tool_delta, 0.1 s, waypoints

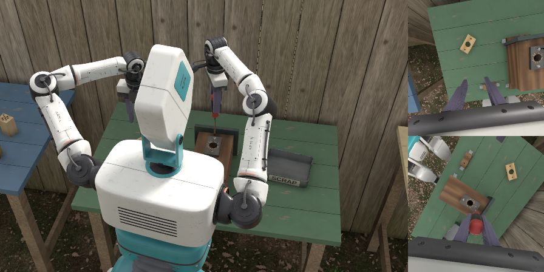R 45 1181 1404, 0 100 0, -25 0 97, 29. L -233 1232 1386, 0 100 0, 99 0 -17, 50. Base. Camera 1489, 0 69 73, 100 0 0

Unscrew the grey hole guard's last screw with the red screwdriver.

R500500506500500530471 L501501500500500500500 B500500500
